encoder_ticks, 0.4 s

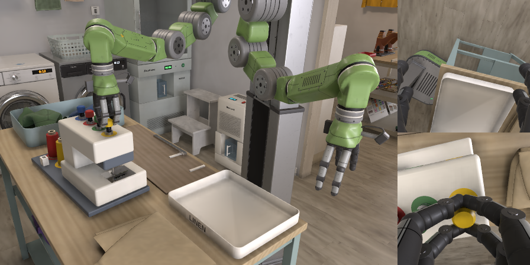R joints -38 55 6 46 128 137 62, 559 174 1043, 0 0 -100, -24 97 0, 0, tips 19 -5 145, 18 4 144, -18 5 145, -18 -4 144. L joints 95 -21 75 60 118 151 -124, 46 587 998, 0 0 -100, 84 55 0, 126, tips 18 74 147, 18 -74 147, -18 -74 147, -18 74 147. Torso joints 800. Base. Camera 619 1169 1422, -31 -87 -39, -94 33 1
1619,2677,2112,2575,3510,3604,2756,0,19,-5,145,18,4,144,-18,5,145,-18,-4,144,3130,1804,2907,2729,3385,3764,634,126,18,74,147,18,-74,147,-18,-74,147,-18,74,147,800,0,0,2048

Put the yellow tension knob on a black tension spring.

1620,2700,2055,2614,3503,3615,3376,0,19,-2,144,18,0,143,-18,1,143,-18,-1,143,3129,1803,2907,2729,3385,3764,634,126,18,74,147,18,-74,147,-18,-74,147,-18,74,147,799,0,0,2048
